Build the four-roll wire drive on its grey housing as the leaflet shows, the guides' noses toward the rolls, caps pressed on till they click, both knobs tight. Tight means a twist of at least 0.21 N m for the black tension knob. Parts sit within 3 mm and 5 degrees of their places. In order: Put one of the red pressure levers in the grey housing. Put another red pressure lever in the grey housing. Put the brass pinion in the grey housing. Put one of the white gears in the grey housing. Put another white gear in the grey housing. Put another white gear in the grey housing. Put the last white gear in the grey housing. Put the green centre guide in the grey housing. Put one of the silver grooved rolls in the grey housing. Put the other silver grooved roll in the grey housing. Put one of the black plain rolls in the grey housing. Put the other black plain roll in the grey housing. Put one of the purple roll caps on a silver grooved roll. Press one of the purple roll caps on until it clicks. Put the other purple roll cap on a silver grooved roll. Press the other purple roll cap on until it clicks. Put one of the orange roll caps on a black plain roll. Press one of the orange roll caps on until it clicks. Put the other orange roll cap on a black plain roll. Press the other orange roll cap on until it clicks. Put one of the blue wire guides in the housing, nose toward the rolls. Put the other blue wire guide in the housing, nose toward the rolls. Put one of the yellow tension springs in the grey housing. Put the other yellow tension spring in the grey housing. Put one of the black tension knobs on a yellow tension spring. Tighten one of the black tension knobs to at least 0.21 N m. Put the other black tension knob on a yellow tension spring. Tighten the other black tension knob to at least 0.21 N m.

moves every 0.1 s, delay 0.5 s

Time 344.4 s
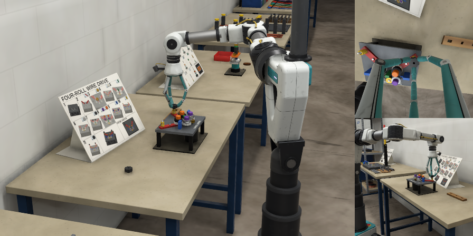C520 R493696819500600499570500572023t500483699i516508699m483510699e581611814

R502499500500567500500
R502499500500567500500
R502499499500567500500
R502499499500567500500
R502499499500567500500e500503500
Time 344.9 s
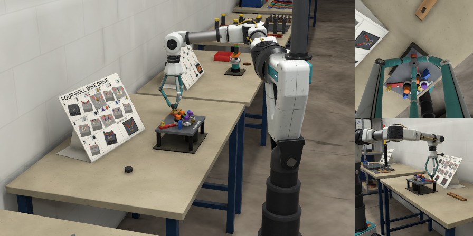C520 R493696820500600500597500476023t500483699i515509699m483510699e582612814

R502499499500567500500
R502499498500567500500
R501499498500567500500
R501499498500567500500
R501499498500567500500
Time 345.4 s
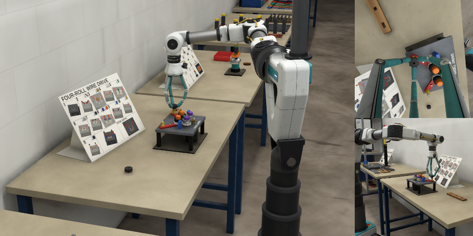C520 R493696820500600500528500404023t500483699i515509699m483510699e582611814

R501499498500567500500e497502500
R501499498500563500500
R501499499500543500500
R501499499500522500500
hold
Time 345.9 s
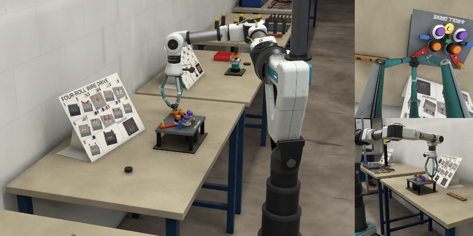C520 R493696820500600500431500428023t500483699i516509699m484510699e582611814

hold
Rt500514496i478490492m521486491
R501499499500499500500t500511497i483492494m516489493
R500498500500497500500t500504499i494497498m505496498
R500497500500492500500t500499500i501500500m500501500
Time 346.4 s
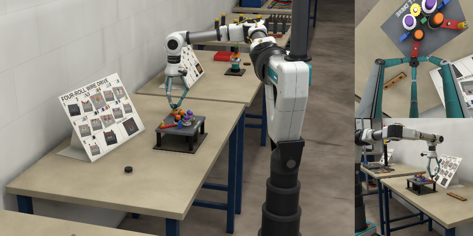C520 R493696819500600500401500490023t500483699i516509699m484510699e582611814

R500498500500472500500i501501500m499501500
R500498500500450500500t500499500i501501500m498501500
R501498499500435500500t500498500i501500500m498501500e499502500
R501498499500430500500t500497500i503500500m497502500
R501498499500429500500m499501500
R501498499500429500500i502501500
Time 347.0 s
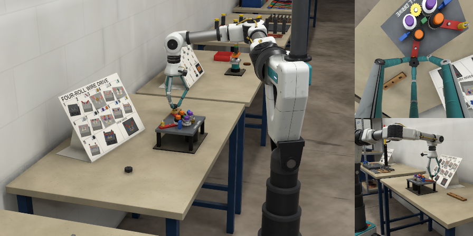C520 R493696819500600500401500486026t500481699i517509699m483510699e582611814

R501498498500429500500t500499500m499500500e499504501
R501499498500429500500t500499500
R501498499500429501500t500499500i500501500
R502499499500429500500t500499500
R501498499500429500500
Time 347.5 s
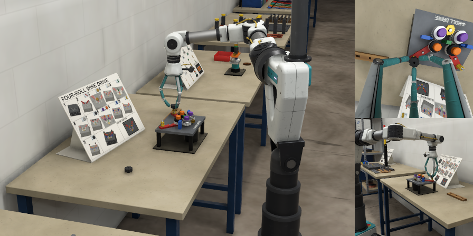C520 R493696820500600500452500412033t500478699i520511700m480512699e582611814

R501498499500429500500e499503500
R501499499500429501500
R501499499500429501500
R501498499500429500500
R501498498500429500500
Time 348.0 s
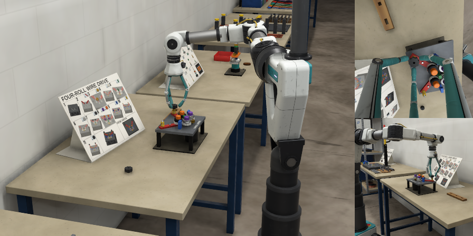C520 R493696820500600500557500418036t500476699i521512700m479512699e582611814

R501498498500429500500e499502500
R501499499500429501500
R502498499500429501500
R501498499500429500500
R501498499500429500500e499502500
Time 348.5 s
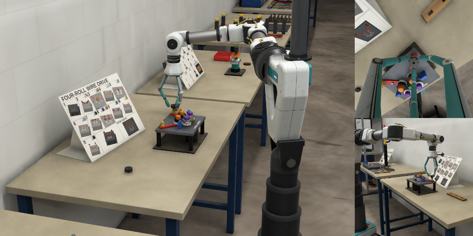C520 R493696820500600500599500514036t500476699i521512700m479512699e582611814

R501499499500429500500
R501499499500429500500
R501498499500429500500
R501498498500429500500e499504501
R501499499500433500500
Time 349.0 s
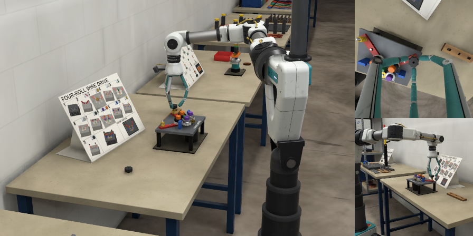C520 R493696820500600500531500595036t500476699i521512700m479512699e582611814

R501498499500453500500
hold
R501499499500493500500
hold
hold
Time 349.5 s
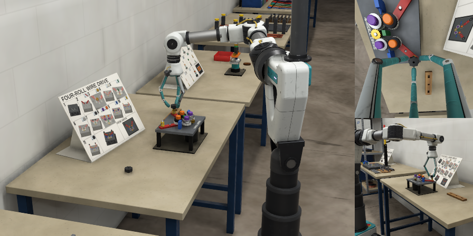C520 R493696820500600500429500570036t500476699i521512700m479512699e582612814

R501498499500502500500t500502500i497498500m502499500
R501498498500504500500t500504500i495497500m504498500
R501498498500507500500t500504500
R501498499500512500500t500504500i495497500m504498500
R501499499500531500500t500505500i499499499m503498500
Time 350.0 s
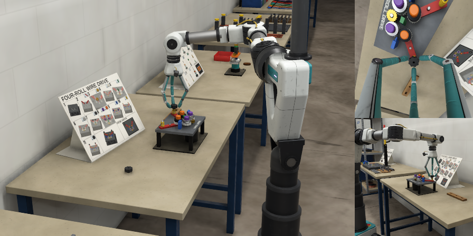C520 R493696820500600500406500535036t500476699i521512700m479512699e582612814

R501499499500551500500t500499500m504498500
R501499499501565500500t500504499i492497498m504497499
R501498499501569500500t500510497i484492496m510493496e500502500
R501498499500570500500t500514495i481491494m514490494
R501498499500570501500t500515495i480490493m516489493
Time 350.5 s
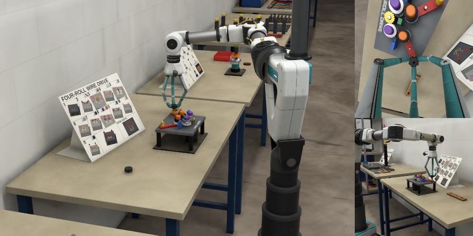C520 R493696820500600500410500543027t500480699i517510700m483510699e582612814

R501498499500571501500t500512496i483491494m514491494
R501498499500571500500t500514496i482490493m517490494
R501498499500571500500t500516495i480489492m519489493e498501500
R501498499500570500500i478488492m520488492
R501498499500570500500
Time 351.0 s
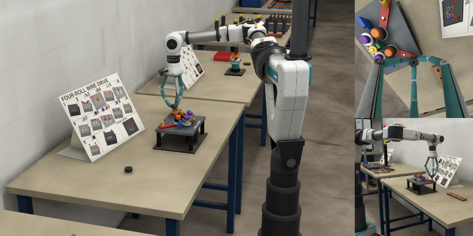C520 R493696820500600500480500598024t500481699i516509700m484510699e582612814

R501498499500570500500e500501500
R501498499500571500500t500514496i482490493m517489493
R501498499500571500500t500515495i480488492m519488492
R501498499500571500500t500516494i479488491m520487491
R501498499500570500500e499501500
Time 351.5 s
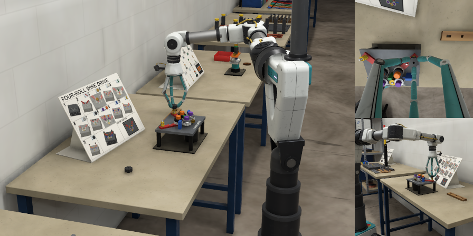C520 R493696820500600500579500562023t500481699i515509700m484510699e582611814

R501498499500570500500t500516495
R501498499500571500500
R501498499500571500500e498503501
R501498499500571500500
R501498499500570500500
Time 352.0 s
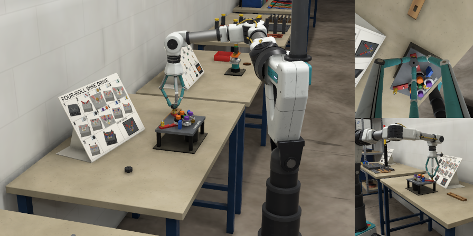C520 R493696820500600500591500458023t500482699i515509700m484510699e582611814

R501498499500570500500
R501498499500571500500
R501498499500571500500
R501498499500571500500e497503500
R501498499500566500500
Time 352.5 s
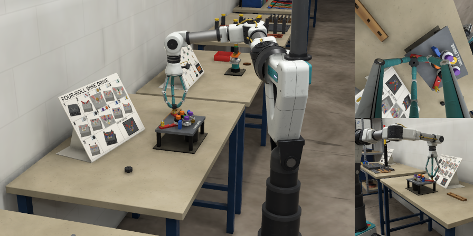C520 R493696820500600500504500400023t500482698i516509700m484510699e582611814

R501498499500546500500
R501498500500523500500
Rt500510497i484491494m513490495
hold
Rt500512496i481490493m515489494
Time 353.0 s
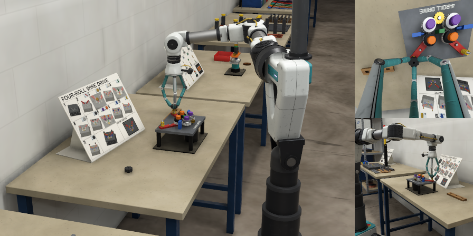C520 R493696819500600500412500452023t500482699i516509700m485510699e582611814

Rt500510497i485492494m512491495
R501498499500498500500t500503499i495497498m504497498
R501498499500492500500t500499500i501500500m499500500
R502498499500471500500t500499500i501501500m499501500
R502498499501450500500t500499500i501501500m499501500
R502499499501435500500t500498500i502501500m498502500
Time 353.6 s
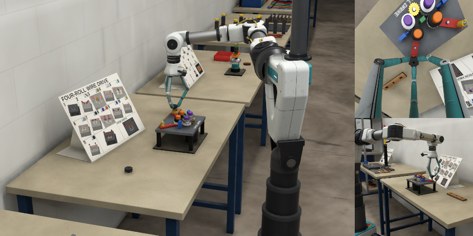C520 R493696820500600500400500491024t500481699i516508700m485509699e582611814

R501499499500430500500t500497500i503500500m497502500e498502500
R501498499500429500500t500499500m498501500
R500498498500429500500t500499500i502502499
R501498498500429500500m499500500e499502500
R501498498500429500500t500499501i500501500
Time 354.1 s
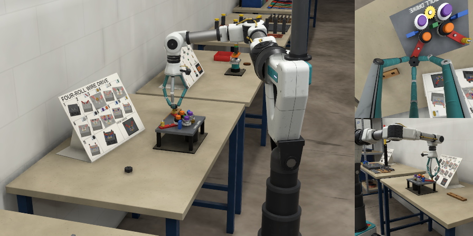C520 R493696820500600500413500452029t500479699i519511700m482511699e582611814

R501499499500429500500
R501498499500429500500t500499500m499500500
R501499499500429500500e499504501
R501499499500429501500
R501498499500429501500
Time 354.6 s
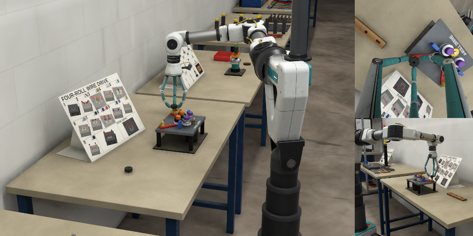C520 R493696820500600500504500400035t500476699i522512699m480512699e582611814

R502499499500429500500
R501498498500429500500
R501498499500429500500e499503500
R501498499500429501500
R502498499500429501500
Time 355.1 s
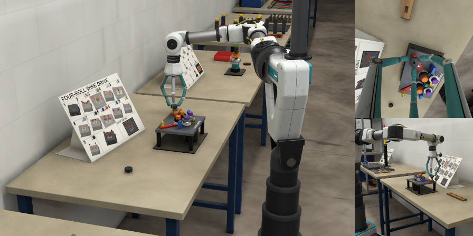C520 R493696820500600500591500459036t500475699i521512700m479512699e582612814

R501498499500429500500
R501499499500429500500
R501499498500429500500e499502500
R501499499500429500500
R501498499500429500500
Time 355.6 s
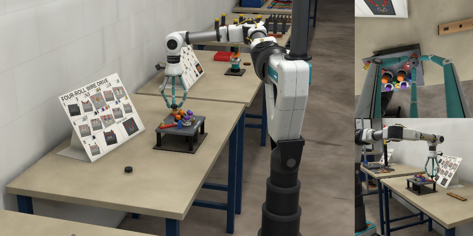C520 R493696820500600500577500564036t500475699i521512700m479512699e582612814

R501498499500429500500
R501498498500429500500e499502500
R502498499500433500500
R501498499500453500500
hold
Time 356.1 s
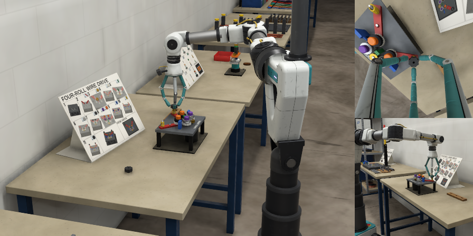C520 R493696820500600500477500597036t500475699i521512700m479512699e582612814

R501499499500493500500
hold
hold
R501498499500502500500t500502500i497499500m502499500
R501498499500504500500t500504500i495497500m504498500
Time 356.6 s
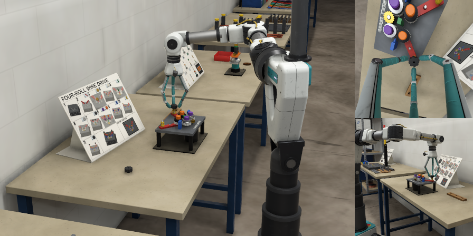C520 R493696820500600500408500539036t500475699i521512700m479512699e582612814

R501498498500507500500t500504500
R501499498500512500500t500504500i495497500m503498500
R501499499500531500500t500504500i500500499m503498500
R501499499500551500500t500499500m499500500e500501500
R501499499500565500500t500505498i490495497m507496498
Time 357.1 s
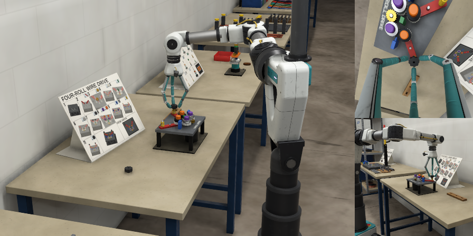C520 R493696820500600500407500537033t500477699i520511700m480511699e582612814

R501499499501569500500t500511496i483491495m512492495
R501498499501570500500t500514496i481491494m516490494e500503501
R501498499500570500500t500512497i483493495m514491495
R501498499500570501500t500513496i481492494m515490494
R502498499500571500500t500515496i480490493m518488493
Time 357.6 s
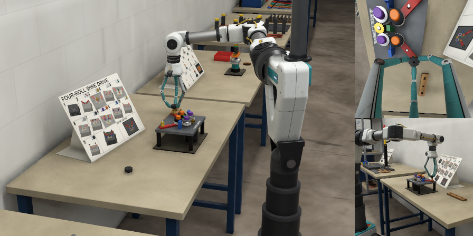C520 R493696820500600500433501574028t500479700i518510699m483510699e582612814

R501498499500571500500t500516495i479490492m519487492
R501498499500571500500
R501498499500570500500t500515495e499503500
R501498499501570500500
R501498499500570500500
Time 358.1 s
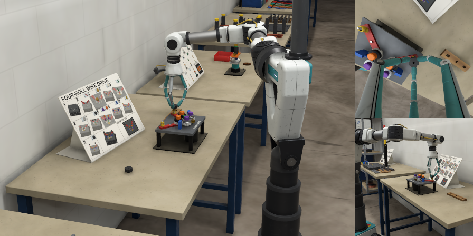C520 R493696820500600500535500594024t500481699i516508699m484509699e582612814

R501498499500571500500t500513496i481490493m518488493
R501498499500571500500t500515495i479489492m520487492
R501498499500570500500t500513496i481490493m518488493
R501498499500570500500t500515495i479489492m520487492e498501500
R501498499500570500500
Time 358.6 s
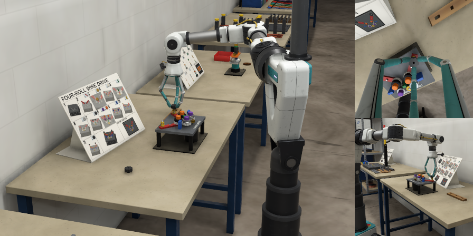C520 R493696820500600500599500511023t500482699i515509699m484509699e582612814

R501498499500571500500
R501498499500571500500e499501500
R501498499500571500500
R501498499500570500500
R501498499500570500500
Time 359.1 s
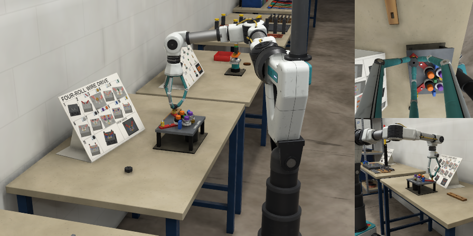C520 R493696820500600500555500417023t500482698i516509699m484510699e582611814

R501498499500570500500e498504501
R501498499500571500500
R501498499500567500500
R501498499500546500500i478491492m518486492
R501498499500523500500
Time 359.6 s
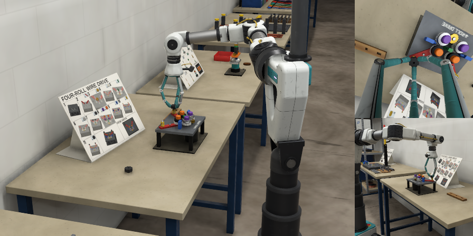C520 R493697820500600500451500413023t500482698i516509699m484510699e582611814

Rt500509498i484494495m512489495
hold
Rm513490495
Rt500508497i488495496m510493496
R501498500500497500500t500503499i496498499m503498499
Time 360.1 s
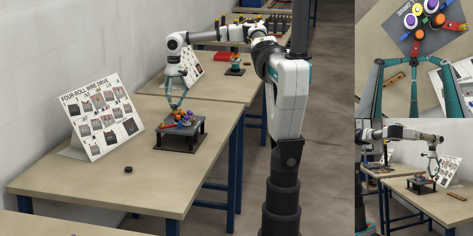C520 R493697819500600500401500488023t500482698i516509699m484509699e582611814

R501498500500492500500t500499500i501500500m499500500
R501498500501472500500t500499500i501501500m499500500
R501499499501450500500t500498500i501501500m499501500
R501499499500435500500t500498500i501500500m498502500
R502499498500430500500t500497500i502500500e499503500
R501498499500429500500t500499500m498501500
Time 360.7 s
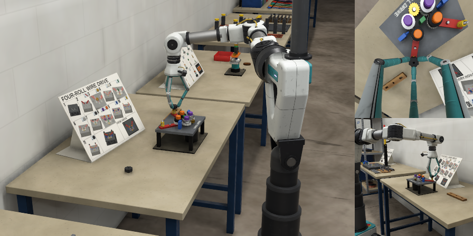C520 R493696819500600500401500490025t500481699i516509700m484509699e582611814

R501498499500429500500i502501500
R501498499500429500500t500499500
R501498498500429500500m499501500
R501498499500429500500e499502500
R501499499500429500500
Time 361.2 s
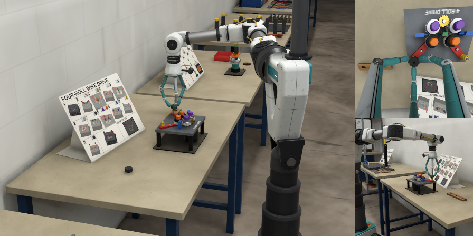C520 R493697820500600500433500426032t500477699i519511700m481511699e582611814

R501499499500429501500
R502499499500429501500
R502498499500429501500e501502500
R501498498500428500500
R500498498500428500500
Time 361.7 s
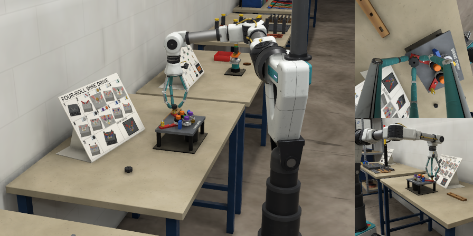C520 R493696820500600500537500407035t500476699i521512700m479512699e581611814

R501498499500429500500
R502498499500429501500e500504501
R502498499500429501500
R501499498500429501500
R501500498500429500500
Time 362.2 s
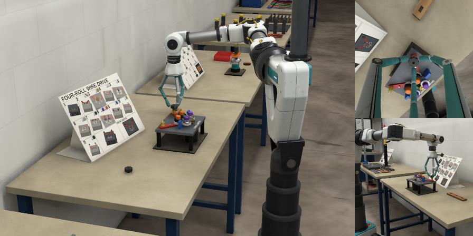C520 R493696820500600500600500492036t500476699i521512700m479512699e582611814

R500499499500429500500
R501498499500429500500
R501498499500429500500e499503500
R501498499500429500500
R501498499500429500500
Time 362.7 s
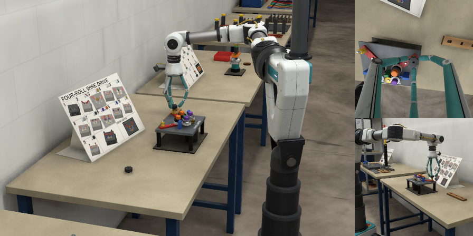C520 R493696820500600500552500586036t500476699i521512700m479512699e582612814

R501498499500433500500
R502498499500453500500
hold
hold
hold
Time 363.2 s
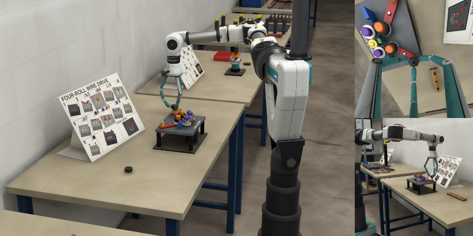C520 R493697820500600500446500584036t500476699i521512700m479512699e582612814

hold
R501499499500501501500t500502500i497498499m502499500
R501499499500503501500t500504500i495497499m504498500
R501498499500507500500
R501498498500513500500t500504500i496498500m503498500
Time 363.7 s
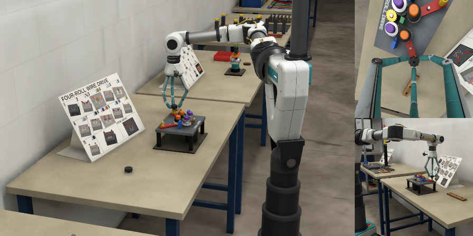C520 R493696820500600500407500536036t500476699i521512700m479512699e582612814

R501499499500531500500t500504500i501500500m503498500
R501499499500551500500t500499500m503498500e499502500
R501499499500564500500t500503499i493497498m504497499
R500498498500569500500t500509497i484492495m510493496
R501498498500570500500t500513496i482491494m513490495e498501500
R501498499500571500500t500513496i485491494
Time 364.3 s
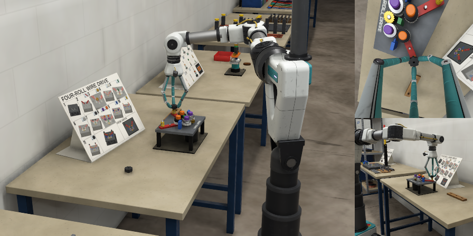C520 R493696820500600500410500543027t500480699i517510700m483510699e582612814

R501498499500571500500t500514496i484489494m515489494
R501498499500571500500t500516495i482487493m517488493
R501498499501570500500i481487492m518488492e499501500
R501498499501570500500
R500498499500570500500i482486492
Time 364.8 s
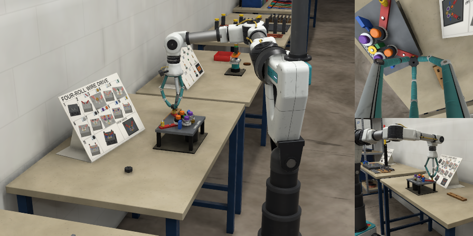C520 R493697820500600500481500598025t500480699i516510699m485510699e582611814

R500498499500571500500e499503501
R500498499500571500500
R500498499501571500500
R500498500501570500500
R500498500500570500500
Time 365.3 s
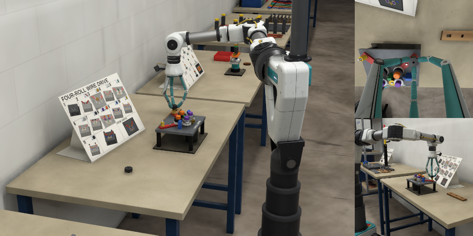C520 R493697820500600500579500562024t500481699i515510699m485509699e582611814

R501498500500570501500
R501498500500571500500i482485492m517486492e500503500
R501498500500571500500
R501498500500571500500
R502498500500571500500
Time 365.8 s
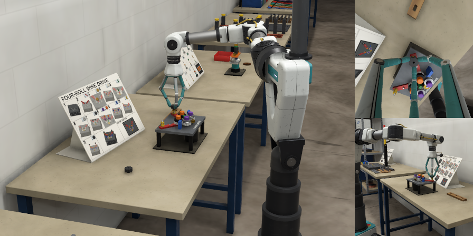C520 R493697819500600500591500458024t500481699i515510699m485510699e582611814

R502498500500570500500
R502498500500570500500
R502498500500570499500e498502500
R502498500500571499500
R502498500500567500500
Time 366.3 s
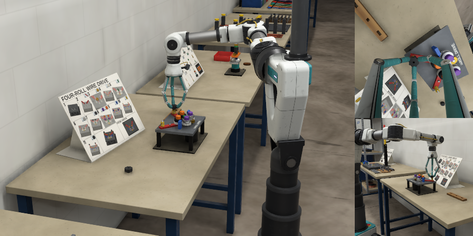C520 R493697819500600500504500400024t500481699i516510699m486510699e582611814

R502498499500546500500
R502498499500523500500
Ri482484492m516486493
hold
Rt500511497i488489495m509490496
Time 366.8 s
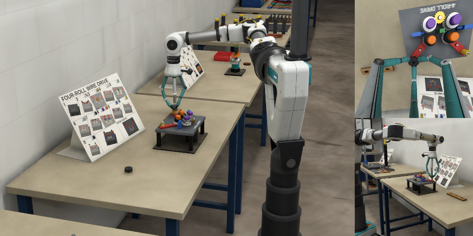C520 R493697820500600500413500451024t500481699i516510699m486509699e582611814

Rt500509498i490491497m508492497
R502498499500498500500t500503499i496497499m503497499
R502498499500492500500t500499500i500501500m500500499
R502498499500472500500t500499500i500501500m499500500
R502498499501450500500t500498500i501500500m499501500e499505501
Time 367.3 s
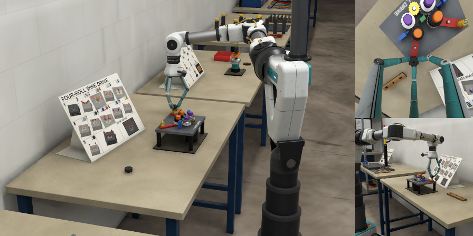C520 R493697820500600500400500490024t500481699i517509699m486509699e582611814

R501498499500435500500t500497500i502500500m499501500
R500498498500430501500t500499500
R501499498500429500500i501500499
R501499499500429500500t500499500i502501499m497501500
R501498499500429500500t500499500
